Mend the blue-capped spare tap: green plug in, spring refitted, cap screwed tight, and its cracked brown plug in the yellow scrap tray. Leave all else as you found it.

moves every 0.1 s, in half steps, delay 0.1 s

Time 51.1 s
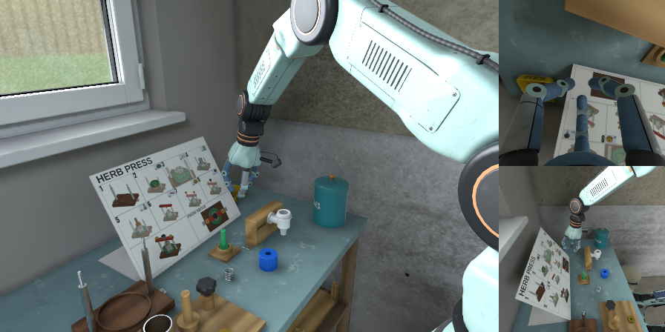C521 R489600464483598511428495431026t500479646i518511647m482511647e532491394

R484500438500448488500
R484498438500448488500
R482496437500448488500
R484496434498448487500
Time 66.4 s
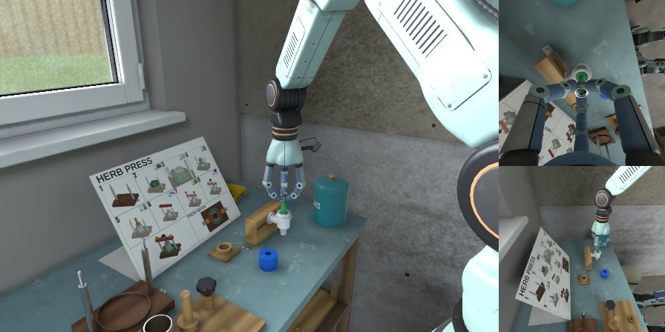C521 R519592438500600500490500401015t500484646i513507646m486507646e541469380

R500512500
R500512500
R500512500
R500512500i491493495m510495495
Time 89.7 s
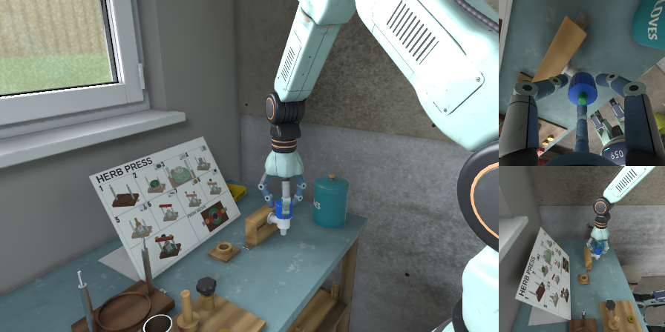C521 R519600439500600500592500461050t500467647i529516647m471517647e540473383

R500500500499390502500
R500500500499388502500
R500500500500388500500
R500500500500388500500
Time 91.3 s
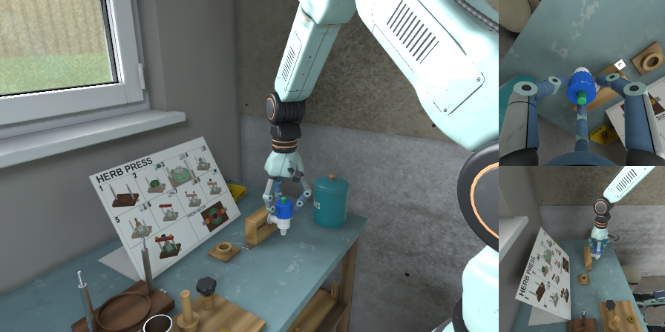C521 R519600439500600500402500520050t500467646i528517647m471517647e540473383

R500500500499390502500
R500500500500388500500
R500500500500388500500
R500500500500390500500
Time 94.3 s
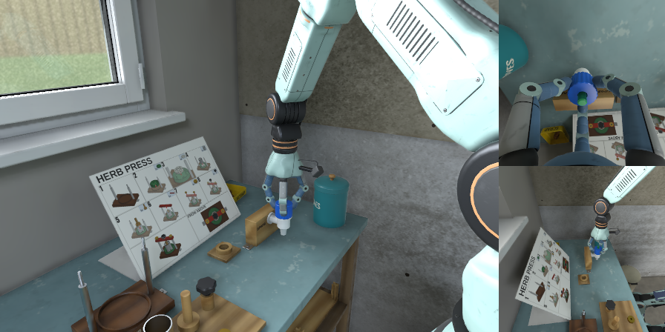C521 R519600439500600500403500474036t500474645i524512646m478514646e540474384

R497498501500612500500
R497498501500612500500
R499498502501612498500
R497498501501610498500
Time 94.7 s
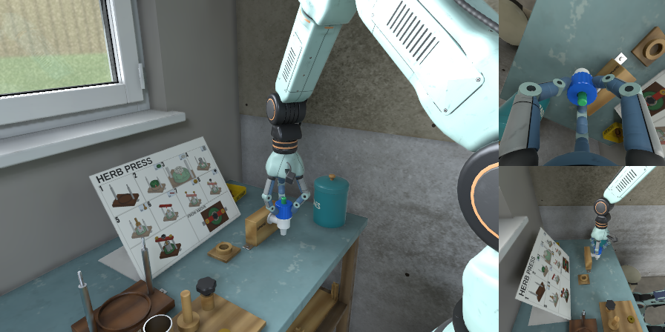C521 R519600439500600500417500555036t500474645i523512646m478513646e540474384

R497498501500612500500
R499498502500612500500i460480471
R499498502500610500500
R499498502501610498500
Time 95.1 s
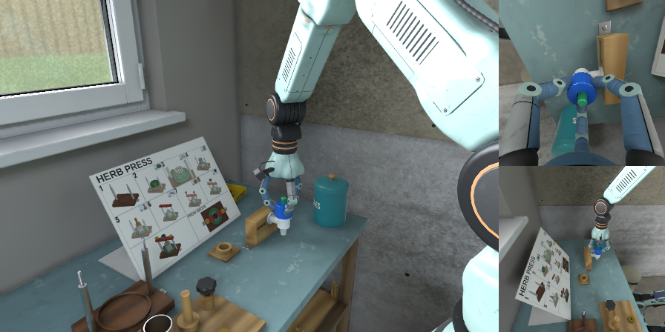C521 R519600438500600500485500599036t500474645i523513646m477513646e540474384

R499498502501612498500
R499498502500612500500
R499498502500612500500
R499498502500612500500
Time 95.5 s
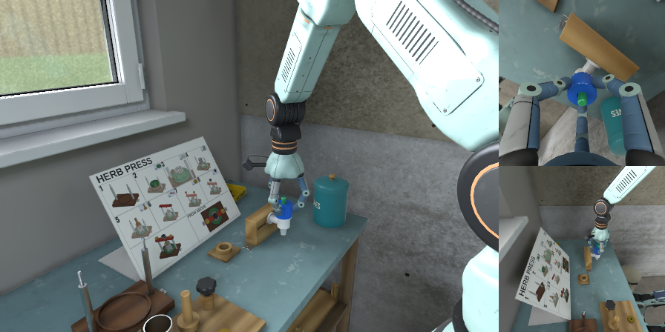C521 R519600438500600500563500578036t500474645i523512646m478514646e540474384

R498498503500600500500i459482471m536474471
R498500503500464500500i454488470m530470472
Ri453488471m528471473
Ri456483470m533475471
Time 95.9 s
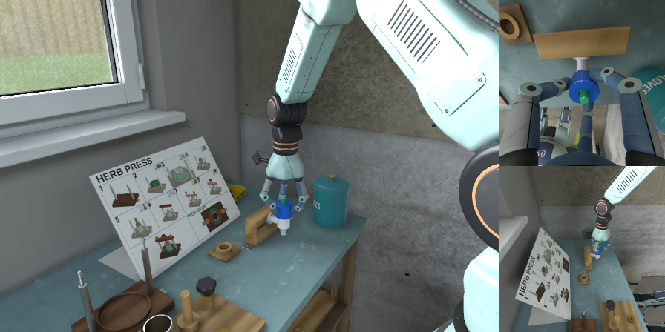C521 R519600437500600500588500548036t500475645i529506646m484518645e540473384

Rt500531483i461477471m539479470
hold
R499500502500506500500i462476472m539478469
R498500503500518500500
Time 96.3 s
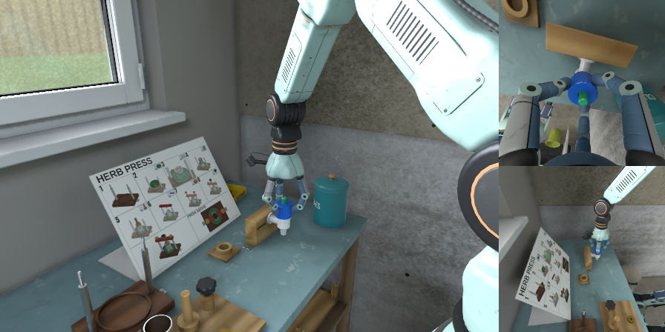C521 R519600438500600500580500560036t500475645i526509646m481517645e539474384

R500500504500528500500
R500500504500532500500i461477471m537478469
R499500506500532500500
R498500508502532501500t499531483m533476472
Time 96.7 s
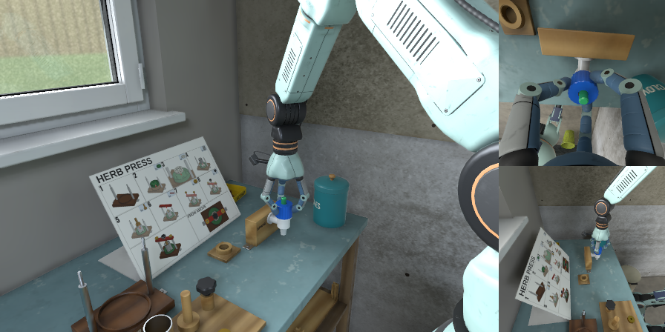C521 R519601438500600499590500544037t500475645i530504645m487520644e540474384

R497498510502532501500t499531483i457483472m530475473
R498498512501532498500
R497498514501532498500i451491472m525470475
R497498517503534499500
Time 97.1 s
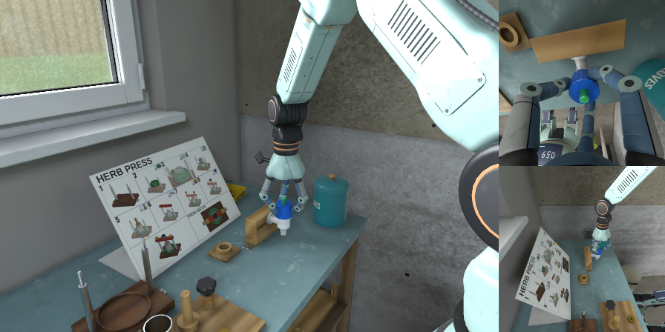C521 R519601437500600499598500521038t500475645i533499644m492522643e540473384

R497498517503530499500
hold
hold
hold
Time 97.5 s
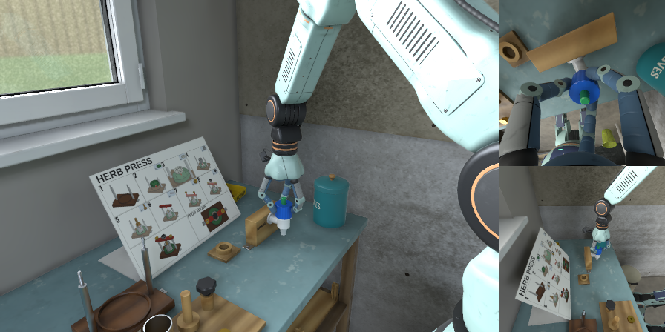C521 R519601437500600499600500504037t500476645i531497644m494524642e539474384

R501502503500500500500
hold
hold
hold
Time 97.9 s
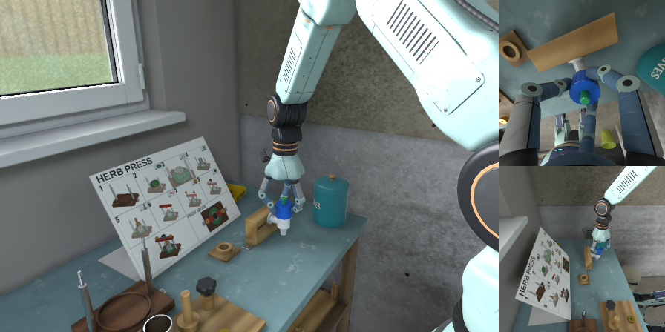C521 R519601437499600499600501505037t500476645i532497644m494524642e540473384

R500500500500500500500
hold
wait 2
Rt500523489i460492479m520474481
Rt500508497i486497496m507491496
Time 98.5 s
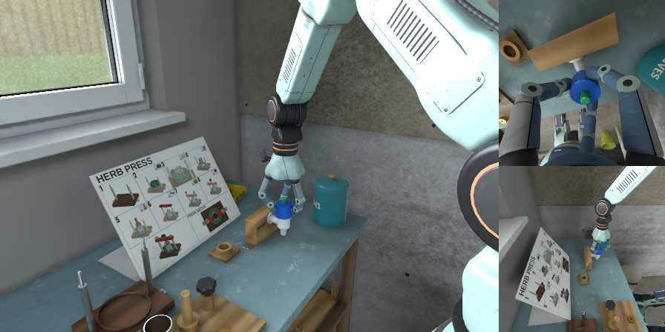C521 R519601437499600500600501506039t500476645i533497644m494525642e540473383

Rt500499500i501500500m499500500
Rt500497500i502502500m497501500
Rt500495500i503503500m495502500
Rt500487501i505511501m479501503
Rt500487501i502515502m475497503
Rt500493501i498516502m482497503
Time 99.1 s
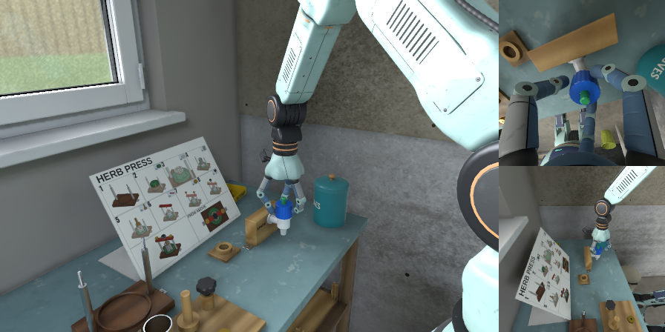C521 R519601437499600499600501505052t500467645i537503645m483526644e540473383

Ri496511501m491494501
Ri496506501m497495501
R501496503i498503500
R501476507501504498500m499498500
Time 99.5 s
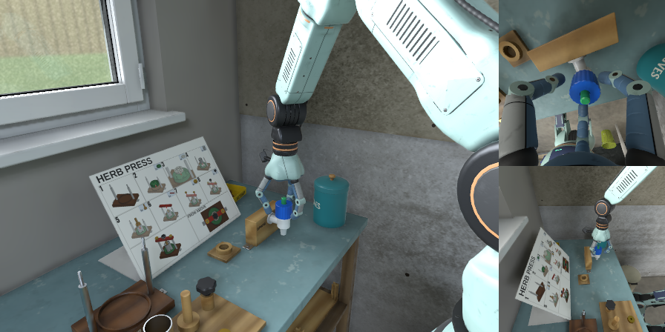C521 R519601437499600499600501505059t500463646i534517647m469520646e540473383

R503452511i499501500m499499500
R502442508504502500500
R502440501510500503500
R503444490521500507500
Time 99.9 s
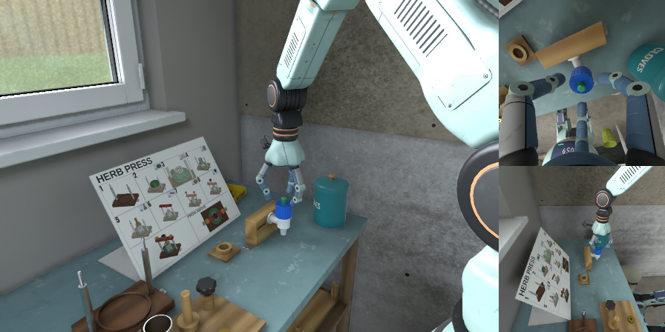C521 R519591439499600502600501503058t500463646i532518647m468519646e541469380

R508448482533500511500
R514458471537498512500
R515470465535498511500
R517478461534500510500
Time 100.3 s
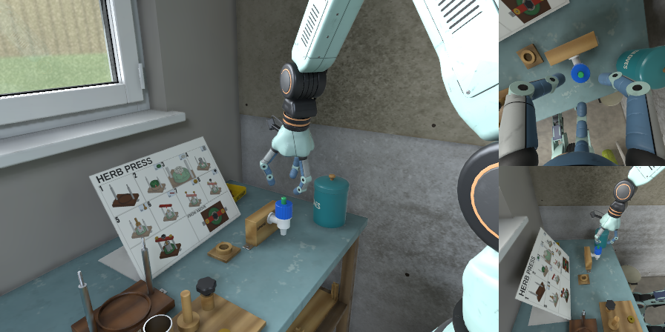C521 R521580435491596525600508505058t500463646i532518647m468519646e547457366

R519480458531500510500
R518484460523498508500
R516486468518500505500
R508492482510500503500
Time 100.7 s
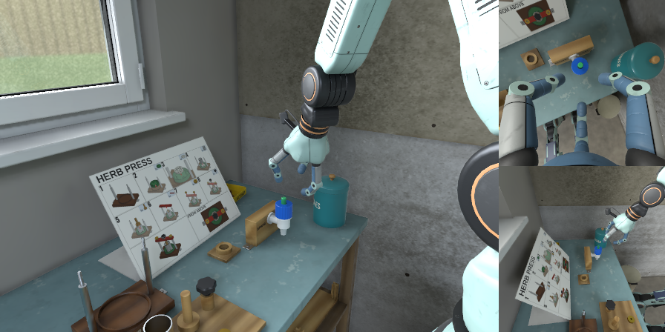C521 R525576427484588544599514508058t500463646i532518647m468519646e551450353

hold
hold
hold
hold
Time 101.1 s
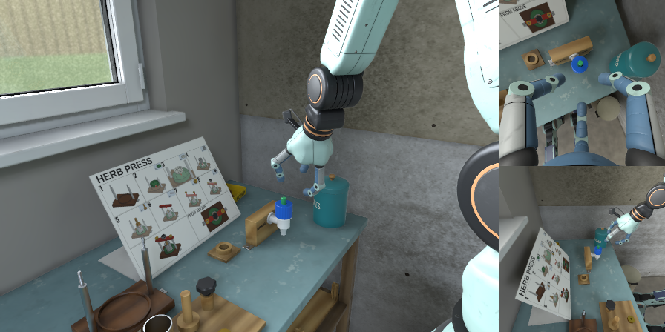C521 R525575425484587547599514508058t500463646i532518647m468519646e553449350

hold
hold
hold
hold
